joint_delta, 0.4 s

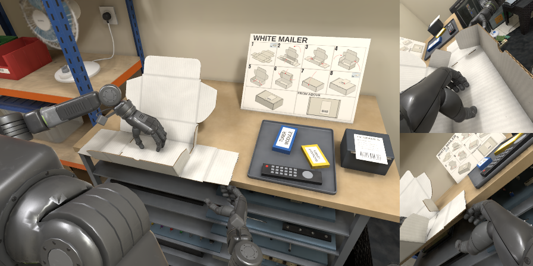R joints -24 31 2 103 130 -20 -21, 386 -247 822, 45 88 -18, 89 -45 -1, 52, tips 15 13 125, 21 80 125, 4 80 125, -12 81 122, -28 82 109. L joints 59 25 -62 83 81 -67 -40, 487 27 867, 1 0 -100, -10 100 0, 47, tips 15 -15 124, 20 -77 125, 4 -76 125, -12 -78 121, -27 -80 109. Torso joints 308. Base. Camera -97 -415 1470, 72 31 -62, 34 -94 -7

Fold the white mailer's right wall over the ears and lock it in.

R498500501502500500500500t500500500i500500500m500501500r500500500l500500500 L542527525592486460638510t500503500i501496500m500494500r500495500l500497500
